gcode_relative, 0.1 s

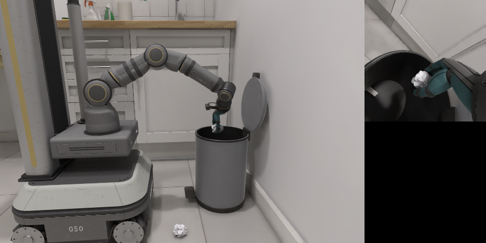R 555 98 359, 0 0 -100, 0 100 0, 39, tips 12 13 106, 18 65 107, 3 64 107. Camera 328 -873 638, 6 97 -24, 100 -7 -1

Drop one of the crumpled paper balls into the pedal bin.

G91 G1 X0.0 Y0.0 Z0.0 A0.0 B0.0 C0.0 S80.6
M100 (thumb) -0.1 -2.6 -1.2
M100 (index) 0.1 4.7 -1.1
M100 (middle) 0.0 5.0 -1.1
